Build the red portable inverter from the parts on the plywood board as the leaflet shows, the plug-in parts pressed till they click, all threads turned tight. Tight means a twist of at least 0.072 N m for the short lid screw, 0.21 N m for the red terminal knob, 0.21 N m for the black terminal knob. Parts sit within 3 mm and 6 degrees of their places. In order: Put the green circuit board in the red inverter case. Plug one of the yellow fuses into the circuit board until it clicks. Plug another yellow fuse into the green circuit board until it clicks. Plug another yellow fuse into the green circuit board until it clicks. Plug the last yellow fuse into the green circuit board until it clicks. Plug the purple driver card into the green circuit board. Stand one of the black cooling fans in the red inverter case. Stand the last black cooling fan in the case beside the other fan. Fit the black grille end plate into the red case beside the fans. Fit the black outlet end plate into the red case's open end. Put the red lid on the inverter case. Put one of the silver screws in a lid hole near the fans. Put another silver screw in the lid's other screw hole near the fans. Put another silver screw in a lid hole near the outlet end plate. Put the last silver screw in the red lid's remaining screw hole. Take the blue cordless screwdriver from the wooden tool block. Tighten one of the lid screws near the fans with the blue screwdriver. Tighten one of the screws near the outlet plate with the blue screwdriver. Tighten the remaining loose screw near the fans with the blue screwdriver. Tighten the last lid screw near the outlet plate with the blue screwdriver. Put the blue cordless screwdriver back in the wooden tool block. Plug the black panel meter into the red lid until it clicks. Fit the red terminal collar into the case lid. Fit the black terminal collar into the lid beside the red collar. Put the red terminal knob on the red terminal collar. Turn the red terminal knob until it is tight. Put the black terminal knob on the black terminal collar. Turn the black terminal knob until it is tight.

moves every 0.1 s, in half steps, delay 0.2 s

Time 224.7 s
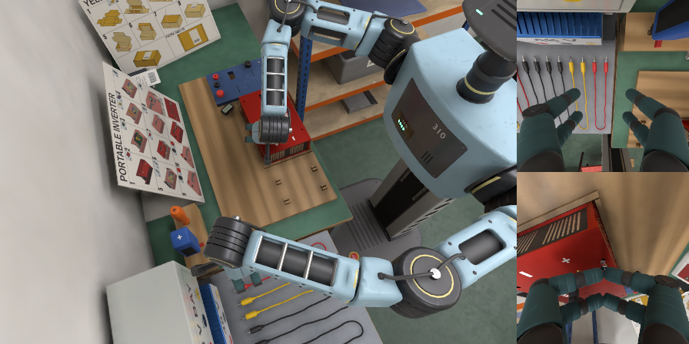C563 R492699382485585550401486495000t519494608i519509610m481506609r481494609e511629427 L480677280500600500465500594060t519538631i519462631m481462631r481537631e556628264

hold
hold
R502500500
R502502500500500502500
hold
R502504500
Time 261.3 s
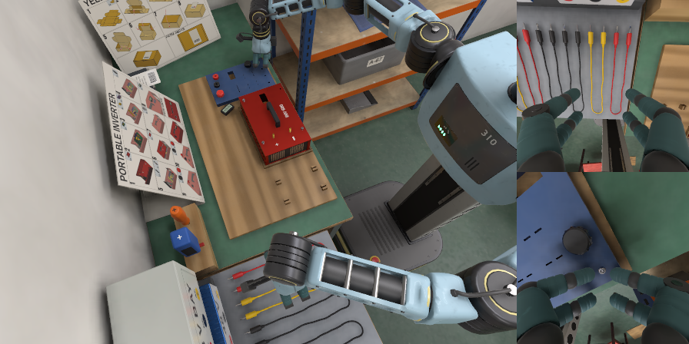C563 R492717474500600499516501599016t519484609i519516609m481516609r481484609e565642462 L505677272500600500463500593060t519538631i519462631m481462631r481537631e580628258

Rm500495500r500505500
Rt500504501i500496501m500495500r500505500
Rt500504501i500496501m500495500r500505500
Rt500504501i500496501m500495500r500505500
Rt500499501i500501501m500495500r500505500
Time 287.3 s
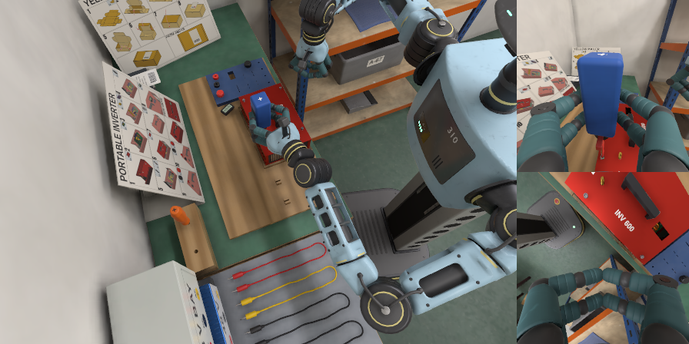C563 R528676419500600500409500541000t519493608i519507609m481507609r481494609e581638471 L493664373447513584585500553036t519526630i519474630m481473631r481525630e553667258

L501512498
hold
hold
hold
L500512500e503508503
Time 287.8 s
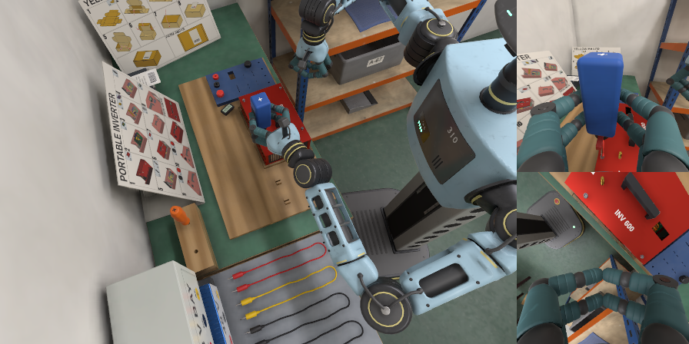C563 R528676419500600500409500541000t519493608i519507609m481507609r481494609e581638471 L493665373447513584585500553036t519526630i519474630m481473631r481525630e554667258

Le503512505
Lr500459478
Lt499473490i500537482m500538481r500458477
hold
hold
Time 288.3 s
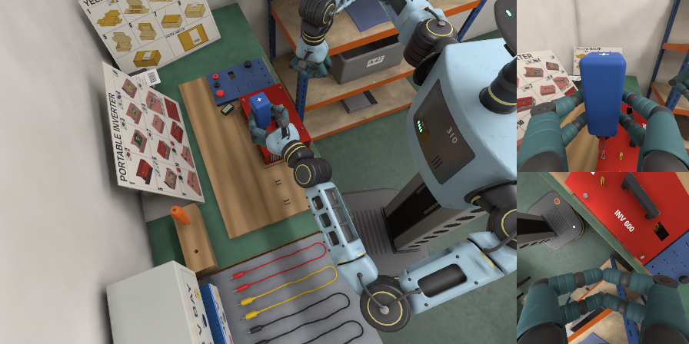C563 R528676419500600500409500541000t519493608i519507609m481507609r481494609e581638471 L492665373446513583584500555035t519527630i519475629m481475630r481527631e554669259

hold
R509500518 L504506501
R519500543 L504500501
R532500577 L504498501498502499500
R542498601 L504498501498498500500
R550498615 L507500502498492500500
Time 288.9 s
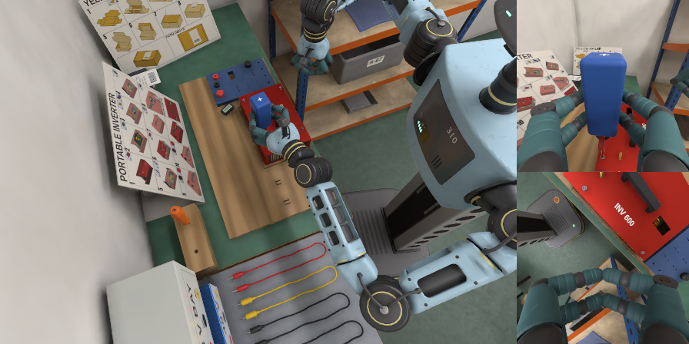C563 R530677425500600500409500541000t519493608i519507609m481507609r481494609e588638473 L492665373446513583583500555035t518527631i519475629m481475630r481526631e554669259

R552498617 L507500502500488500500
R545498598 L506500500500486500500
R533498574 L504498499500484500500
R519500543 L501494498500488500500
L501490498
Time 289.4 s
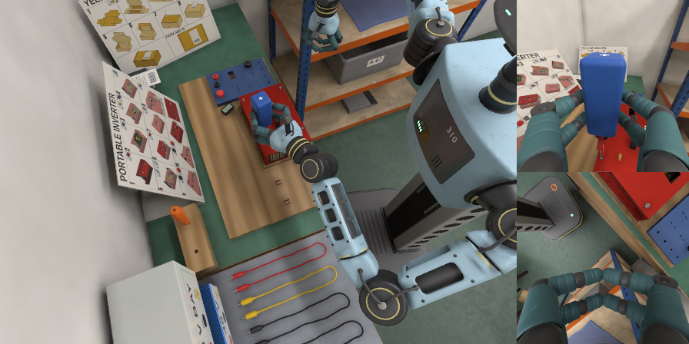C563 R539676446500600499409500541000t519493608i519507609m481507609r481494609e608638473 L493665374439514578579500561035t518527631i519475629m481474630r481526631e556674262

L501486498
L504484499
L502476508
L496472524500502500500
L482476558500506500500
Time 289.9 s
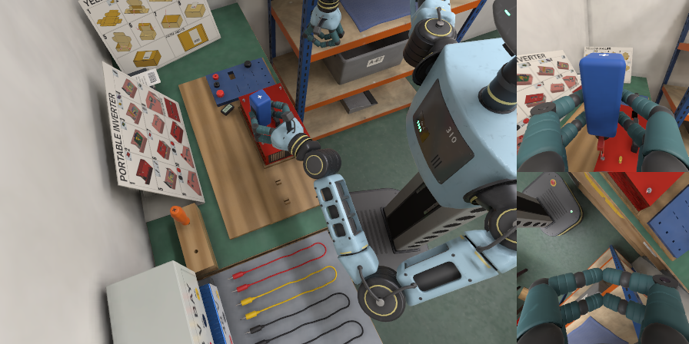C563 R541677450500600500409500541000t519493608i519507609m481507609r481494609e612638472 L492663374436514576576500565035t518527631i519475629m481474630r481526631e556676264

L469486592498510499500
L463494614498514499500
L461496623498514499500
L461496623498514500500
L462496619498514500500
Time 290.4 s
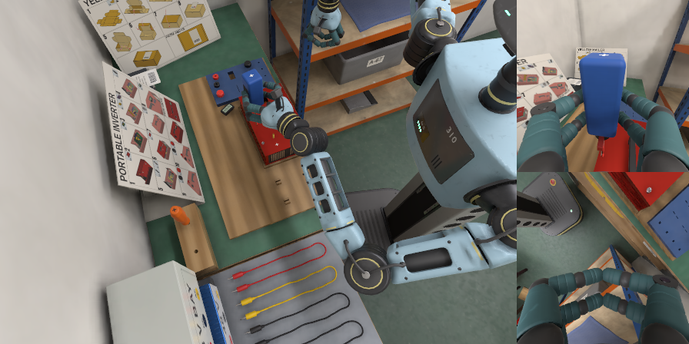C563 R540677450500600500409500541000t519493608i519507609m481507609r481494609e612638472 L486660393442516580581500559035t518527631i519475629m481474630r481526631e548668281

L468496603500512500500
L475496581500508500500
L483496556500506500500
L490494533
L494494516
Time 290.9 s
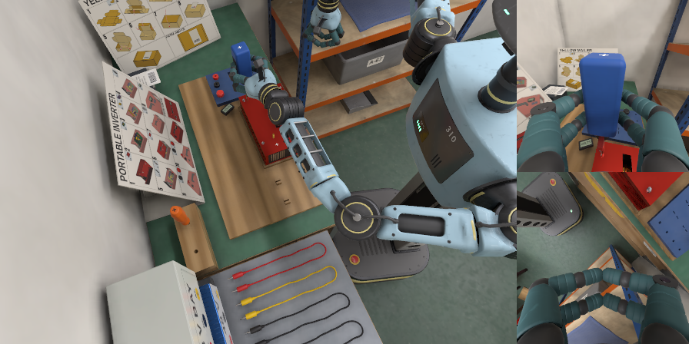C563 R540677450500600500409500541000t519493608i519507609m481507609r481494609e612638472 L479660414449517584585500552035t518527631i519475629m481474630r481526631e544657299

L500496506
L502496501500500500500
hold
hold
Li500537483r500458476
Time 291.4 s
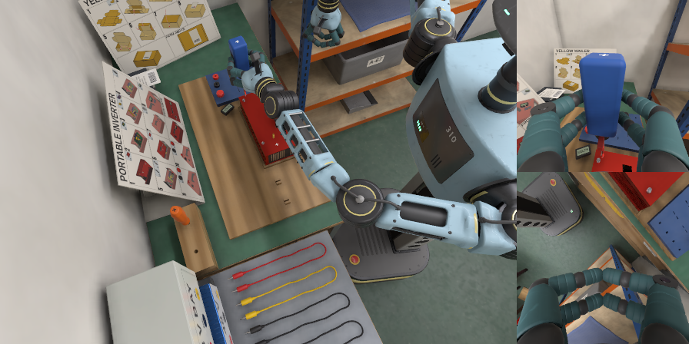C563 R541677450500600500409500541000t519493608i519507609m481507609r481494609e612638472 L478660418450517585586500551035t518527631i519475629m481474630r481526631e544651305

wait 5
L505496497
hold
hold
hold
L500504494
L498508492
L493514489
L495512489
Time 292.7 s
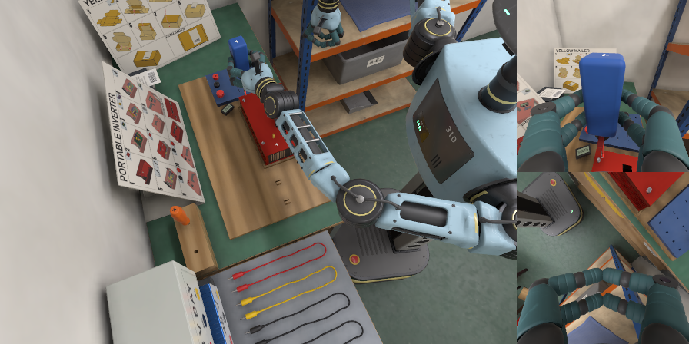C563 R541677450500600500409500541000t519493608i519507609m481507609r481494609e612638472 L477660418450517585586500551036t518527630i519475630m481474630r481526631e544651305

L498510492
L501508496
L503508497
L505506497
L505506497
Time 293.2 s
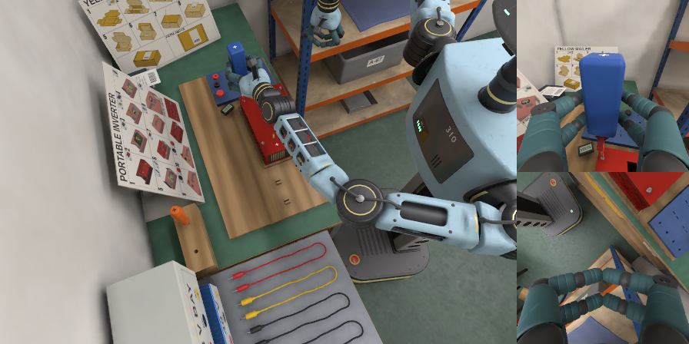C563 R541677450500600500409500541000t519493608i519507609m481507609r481494609e612638472 L476663417450517585586500551036t518527630i519475630m481474630r481526631e544651305

L505508497
R501498498 L503510497
L501512498
L501512498
hold
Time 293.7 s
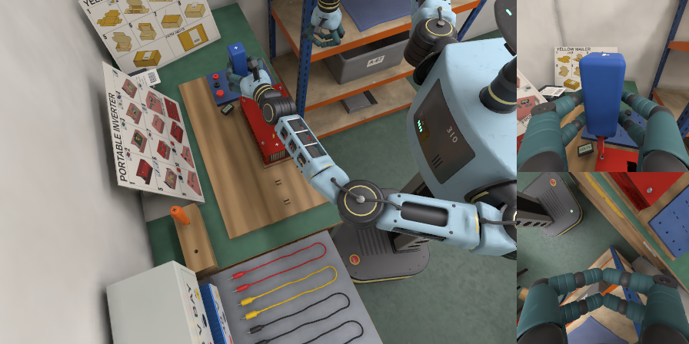C563 R541676450500600500409500541000t519493608i519507609m481507609r481494609e612638472 L476663416450516585586500551036t518527630i519475630m481474630r481526631e545652305

hold
L501512498
hold
hold
hold
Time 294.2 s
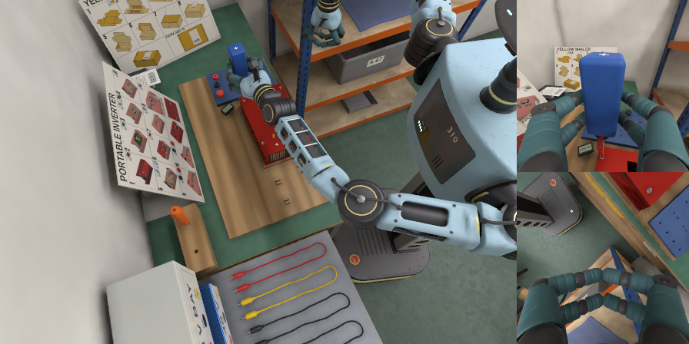C563 R541676450500600500409500541000t519493608i519507609m481507609r481494609e612638472 L476664416450516585586501551036t518527630i519475630m481474630r481526631e545653305

hold
hold
Li500536484m500538482
hold
L501512498
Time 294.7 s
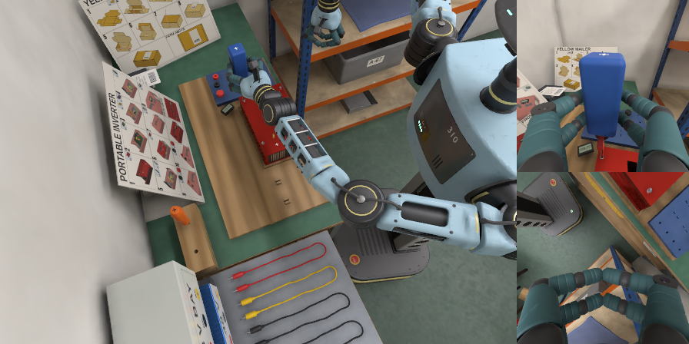C563 R541676450500600500409500541000t519493608i519507609m481507609r481494609e612638472 L476664416450516585586501551036t518527630i519475630m481474630r481526631e545653305

hold
hold
hold
Rm500499499r500501499
hold
